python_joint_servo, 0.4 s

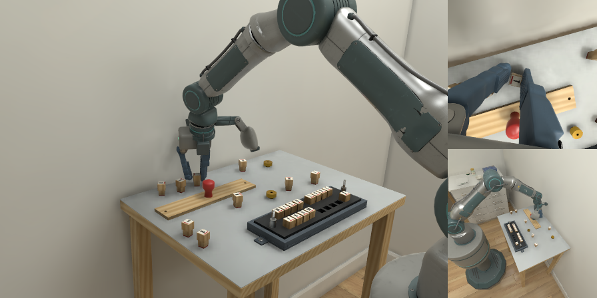R joints 7 49 79 -14 39 -139, 733 -125 29, 21 -17 -96, -63 -78 1, 23. Torso joints 109. Camera -35 643 494, 63 -70 -34, -74 -67 2
arm.servo_j([0.124, 0.858, 1.380, -0.237, 0.679, -2.422])
arm.gripper.move(0.023)
torso.move(0.109)

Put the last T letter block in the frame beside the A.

arm.servo_j([0.124, 0.853, 1.379, -0.235, 0.685, -2.423])
arm.gripper.move(0.000)
